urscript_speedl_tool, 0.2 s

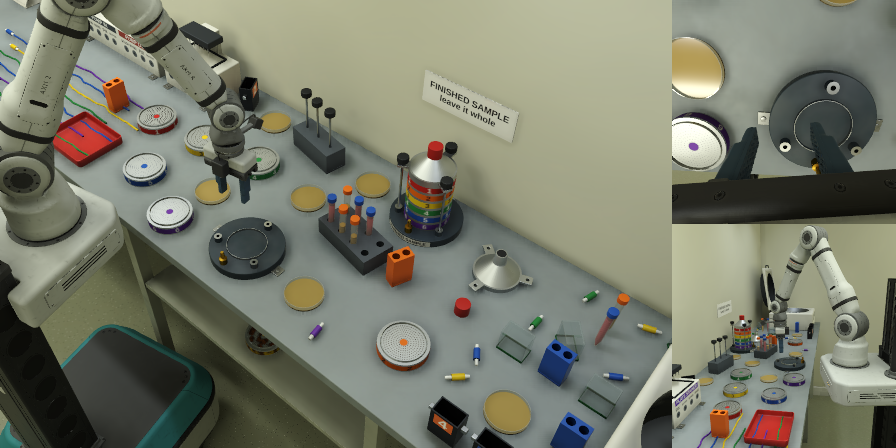R -227 1085 1134, -2 100 -4, 85 -1 -53, 53. Base. Camera 1203, 0 72 69, 100 0 0

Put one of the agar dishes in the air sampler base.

speedl(in_tool([0.248, -0.104, -0.032, 0.01, 0.04, -0.36]), a=5)
rq_move(40)
set_base([0.000, 0.000, 0.00])
